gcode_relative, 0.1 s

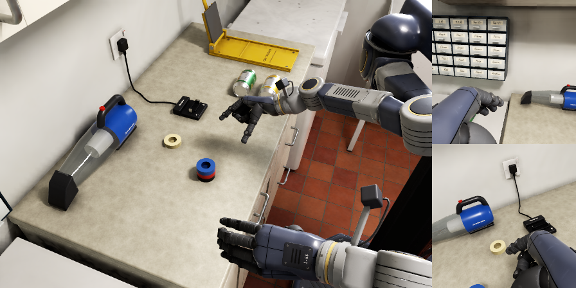R 454 -311 148, 75 12 -64, 17 -98 1, 65, tips 15 -8 124, 15 101 125, 6 44 74, -10 40 66, -22 39 59. L 597 76 288, 0 -72 -69, -91 29 -30, 96, tips 15 12 123, 21 -106 124, 4 -106 125, -13 -107 122, -28 -104 102. Camera 794 356 830, -28 -65 -71, -92 39 0

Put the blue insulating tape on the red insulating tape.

M2
